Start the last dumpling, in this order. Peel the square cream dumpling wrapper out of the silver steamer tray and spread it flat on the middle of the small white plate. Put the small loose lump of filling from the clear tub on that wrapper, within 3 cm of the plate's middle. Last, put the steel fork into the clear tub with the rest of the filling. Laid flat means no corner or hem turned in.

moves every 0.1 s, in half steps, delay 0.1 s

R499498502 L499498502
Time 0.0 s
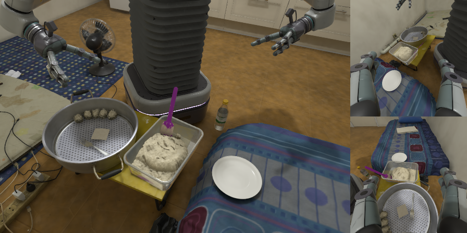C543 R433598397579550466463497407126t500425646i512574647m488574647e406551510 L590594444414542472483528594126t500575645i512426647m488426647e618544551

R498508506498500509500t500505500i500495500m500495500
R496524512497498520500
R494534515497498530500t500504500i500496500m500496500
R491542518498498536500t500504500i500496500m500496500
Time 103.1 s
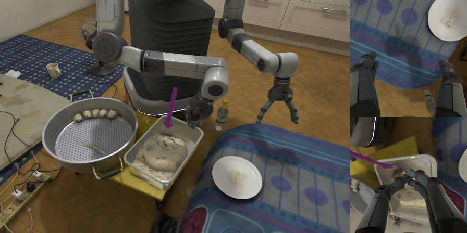C543 R526658404479596520573529438000t500493647i512505648m488503648e451596431 L615661415508593463401510503126t500575646i512426647m488426647e575608525

R537482473494534485500
R537490473494534485500
R537494473494534488500i500493497
R537498473494534488500e520498500
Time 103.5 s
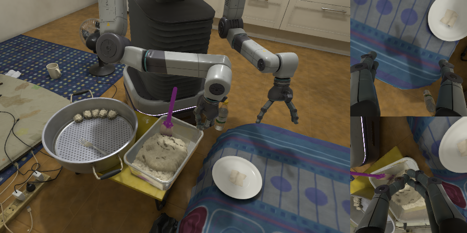C543 R535655398494598520556519419000t500493647i512505648m488503648e454597432 L615661415508593463401510503126t500575646i512426647m488426647e575608525

R541502471492534487500
R540502470492534487500
R540502470494534485500
R541502471494536485500
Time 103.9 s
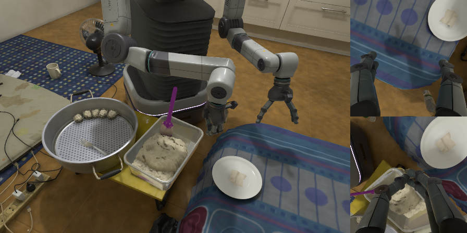C543 R545656391508599515534511407000t500493647i512505648m488503648e459597434 L615661415508593463401510503126t500575646i512426647m488426647e575607525

R539504471492536487500
R536506475492534487500
R536508475492534487500
R532514477494534488500
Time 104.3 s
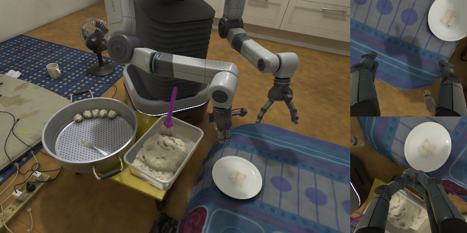C543 R554658385521598506509505400000t500494647i512505648m488503648e463598436 L615661415508593463401510503126t500575646i512426647m488426647e575607525

R531518478492534487500
R529524481492534487500
R526528485494534485500
R522532484494534485500
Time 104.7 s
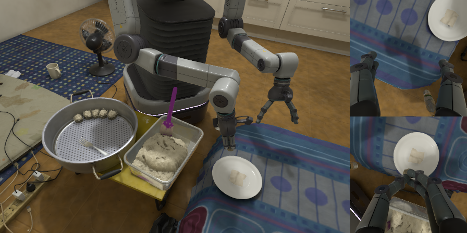C543 R561663379530595495483500402000t500494647i512505648m488503648e467599441 L615661415508593463401510503126t500575646i512426647m488426647e575607525

R521536486492534487500
R518540489492536487500
R517542490492534487500e522502517
R517544490494534488500e526500515
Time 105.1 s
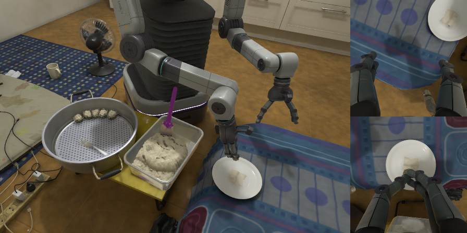C543 R565671376536592483460499408000t500494647i512505648m488503648e471600445 L615661415508593463401510503126t500575646i512426647m488426647e575607525

R516544489494534488500
R513536492493528490500
R509526494494522491500 L500496500
R506512499
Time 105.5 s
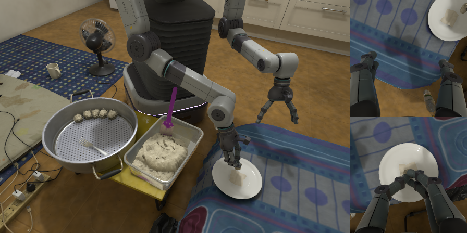C543 R569681373538588471439500421000t500494647i512505648m488503648e477600449 L615661415508593463401510503126t500575646i512426647m488426647e575608525

Rm500495497
hold
hold
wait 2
R498510499
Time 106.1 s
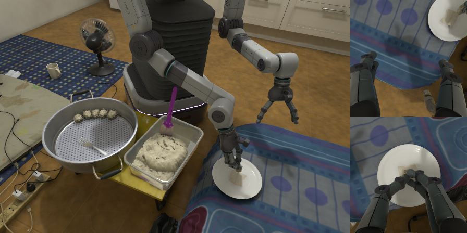C543 R570683373538587468435500424000t500494647i512505648m488503647e478600450 L615661415508593463401510503126t500575646i512426647m488426647e575608525

R498526499
R499532502
R499530502
R500526500
